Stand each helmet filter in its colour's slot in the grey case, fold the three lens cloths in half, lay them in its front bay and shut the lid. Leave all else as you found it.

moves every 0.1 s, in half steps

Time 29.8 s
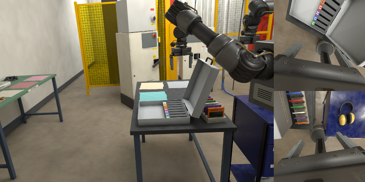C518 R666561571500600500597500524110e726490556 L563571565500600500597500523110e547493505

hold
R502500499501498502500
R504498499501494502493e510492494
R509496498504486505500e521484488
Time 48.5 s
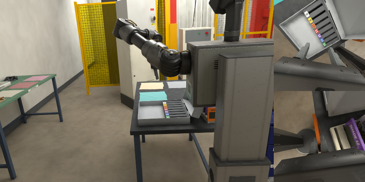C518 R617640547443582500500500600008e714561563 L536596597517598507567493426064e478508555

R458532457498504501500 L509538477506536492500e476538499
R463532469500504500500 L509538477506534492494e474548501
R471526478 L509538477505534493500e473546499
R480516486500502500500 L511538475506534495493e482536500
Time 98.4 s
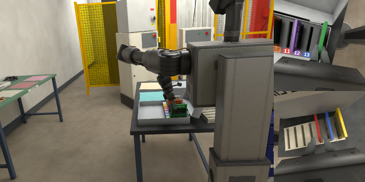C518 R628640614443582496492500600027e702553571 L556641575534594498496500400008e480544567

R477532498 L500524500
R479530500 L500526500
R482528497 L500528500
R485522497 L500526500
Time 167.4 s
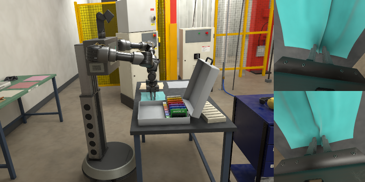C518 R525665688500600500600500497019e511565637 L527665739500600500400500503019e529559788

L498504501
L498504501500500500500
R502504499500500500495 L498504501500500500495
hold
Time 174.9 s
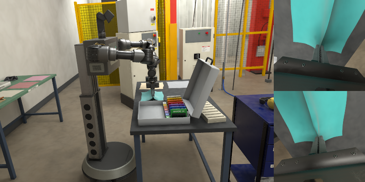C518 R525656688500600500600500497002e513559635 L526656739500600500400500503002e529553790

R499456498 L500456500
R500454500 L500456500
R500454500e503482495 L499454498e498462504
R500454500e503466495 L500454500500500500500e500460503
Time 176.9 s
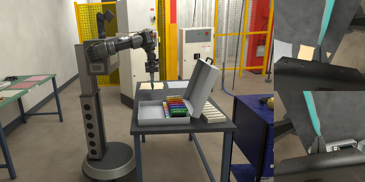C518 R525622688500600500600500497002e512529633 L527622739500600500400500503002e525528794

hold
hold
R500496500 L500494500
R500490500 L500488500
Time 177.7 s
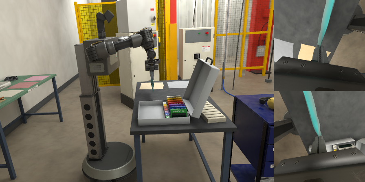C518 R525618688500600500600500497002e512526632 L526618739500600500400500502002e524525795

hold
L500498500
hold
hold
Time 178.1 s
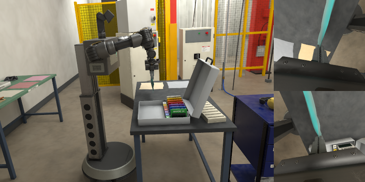C518 R525617688500600500600500497002e512526632 L526617739500600500400500502002e524524795

hold
hold
B500500497
B500500486
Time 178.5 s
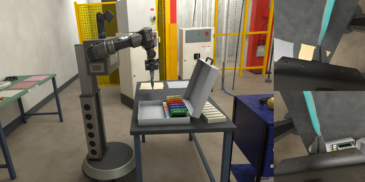C518 R525617687500600500600500497002e512526632 L527617739500600500400500503002e524524795

B500500471
B500500457
R499500493 L500498494 B500500444
L500498494 B500500435
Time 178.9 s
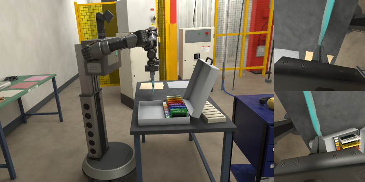C518 R524617672500600500599500483002e504526621 L533617723500600500401500517002e536524781

B500500429
R499498498 B500500427
L499500498 B500500428
B500500432
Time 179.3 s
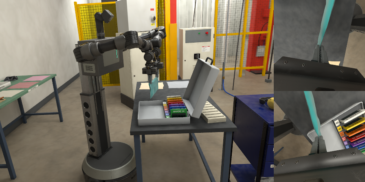C518 R518617649500600500593500463002e488526603 L537617696500600500407500537002e553524753

B500500439
B500500449
L500500503 B500500463
R501500504 L500500506 B500500478
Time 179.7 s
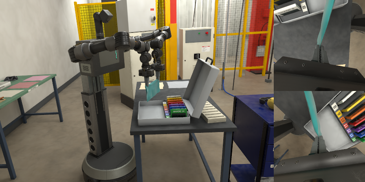C518 R511617634500600500587500450002e474526593 L537617679500600500413500550002e561524730

hold
L502500506
hold
R500500500
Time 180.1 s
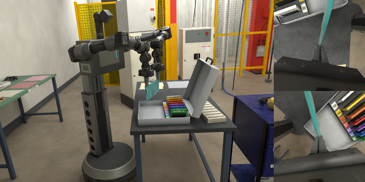C518 R511617635500600500586500450002e472526592 L537617679500600500414500550002e561525729

hold
hold
hold
hold
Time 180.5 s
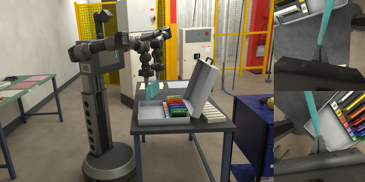C518 R511617635500600500586500450002e473526592 L537617679500600500414500550002e561525729

hold
hold
hold
hold
hold
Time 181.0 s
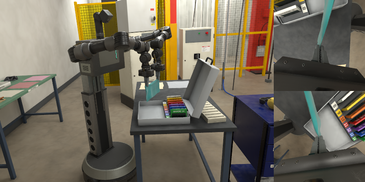C518 R511617635500600500586500450002e473526592 L537617679500600500414500550002e561525729

hold
hold
hold
hold
R504500492500498500500 L499500493500498500500
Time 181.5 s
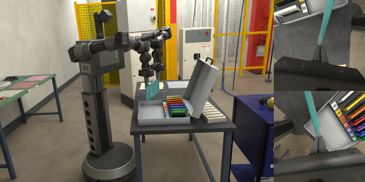C518 R511617635500600500586500450002e473526592 L537617679500600500414500550002e561525729

R506500482500494500500 L497500484500494500500
R511500464500490500500 L494500471500490500500
R517500452500488500500 L493500458500486500500
R520500441500484500500 L491498450500484500500
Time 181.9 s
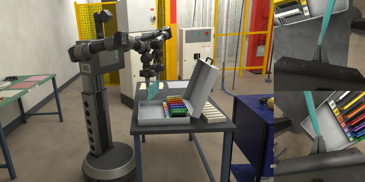C518 R513617629500600500589500455002e471525590 L536617674500600500411500545002e561524724

R522500437500482500500 L490498445500482500500
R524498435500482500500 L490500445500482500500
R524498435499482498500 L492500444500480500500
R524498435499480498500 L492500447500482500500
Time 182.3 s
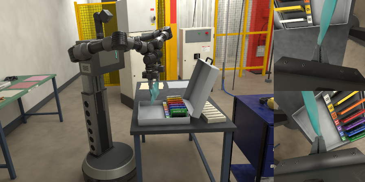C518 R518617616500600500594500467002e469525586 L534617663500600500405500533002e560525712

R521500435500480500500 L490500445500482500500
R524500435500482500500 L490500445500482500500e486498446
R524500435500482500500 L492500444499480498500e486496449
R524498435499480498500 L492500444499480498500e485498452
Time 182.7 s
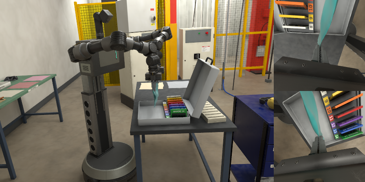C518 R523617602500600500598500480002e468525584 L533617652500600500402500520002e557524702

R524498435499482498500 L490500445498482501500
R523502438499484498500 L493502448498484501500
R523506444500484500500 L497506450500484500500
R522514452500488500500 L503514458499488498500
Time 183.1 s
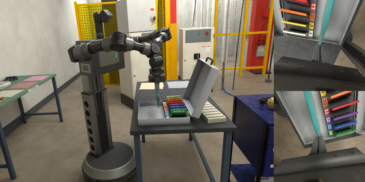C518 R527618590500600500600500492002e469526584 L531618641500600500400500508002e554526692

R523522462500492500500 L510520465499492498500
R519530473 L515528474
R519534479 L517534480500500500500
R514538486 L514538486
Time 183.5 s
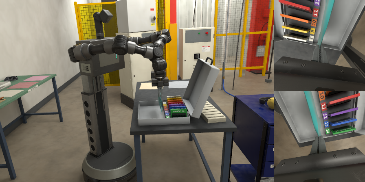C518 R532623584500600500600500495002e472533587 L534623635500600500400500504002e553530687

R511540488e512548508 L509540489
R505540493e508546506 L506540495
R503536497e506536508 L503536497
R501528502e504526507 L500528500
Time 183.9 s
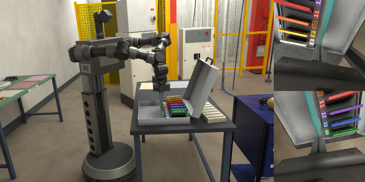C518 R533631582500600500600500495002e473541589 L536631633500600500400500505002e553536686

R501518502 L498518501
L501508502
R499502498 L500502500
hold
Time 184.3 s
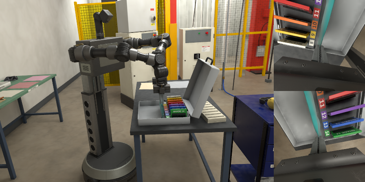C518 R533634582500600500600500495002e474543590 L536634633500600500400500505002e553537685

R500500500
hold
hold
hold
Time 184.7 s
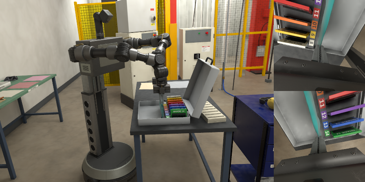C518 R533634582500600500600500495002e474544590 L536634633500600500400500505002e553537685

hold
hold
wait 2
R500502500 L500504500
R499506498 L498506501
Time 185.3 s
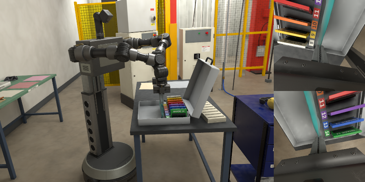C518 R533634582500600500600500495002e474544590 L536634633500600500400500505002e553538685

R496512501 L496512501
R492516499500500497500 L493514501500500497500
R484516500500500494500 L486514502500500494500
R479512500501500492500 L479512500499500493500
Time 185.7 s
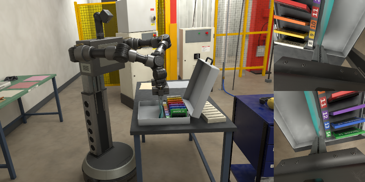C518 R531637582502600500600498495002e472544586 L534637634502600500400502505002e552539684

R473510499499500490500 L472510501499500490500e488498479
R470508502500500487500 L470510502500500487500
R469508503500500487500 L470508502500500487500
R469508500500500487500 L470510502500500487500
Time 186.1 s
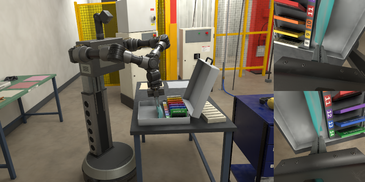C518 R526639582511599499599489495002e464543573 L528639634511599499401511505002e550539679

R470514502500498487500 L470514502500500487500
R470516502500498487500 L470516502500500487500
R472516501500500487500 L472516501500500484500
R473516502501500486500 L472516501500500484500
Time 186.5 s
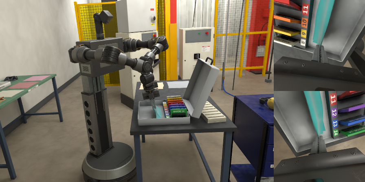C518 R520642583520598499598480496002e457544564 L522642634520598499402520505002e545542672

R473518502500500484500 L473518502500500487500
R473520502500500487500 L473518502500500487500e462502456
R474520501500500487500 L476520502500500487500e456496451
R477520501500500487500 L477520501500500487500e456500454
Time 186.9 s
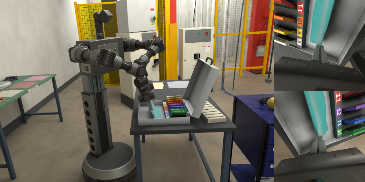C518 R515646583529596499596471496002e450547557 L517646634529596499404529504002e537543663

R477524501498500486500 L476524502500500487500
R477526501498500486500 L477524501498500486500
R479524500500500487500 L479524503500500487500
R480526501500500487500 L480526501500500487500
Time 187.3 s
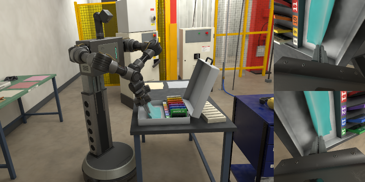C518 R510651583538593498593462496002e444552552 L512651634538593498407538504002e529547655

R482526500500500487500 L480526501500500487500
R480528501500500487500 L483528501500500487500
R483528501500500487500 L483526501500500487500
R484528500499500490500 L484526500499500490500
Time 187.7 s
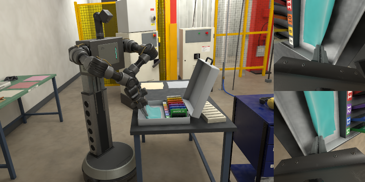C518 R507656583545589498589454496002e438558548 L509656635546589498411546504002e520554649

R487524500e489518496 L486524502
R487522500 L488522502
R491514502 L491516502
R493510501 L493510501
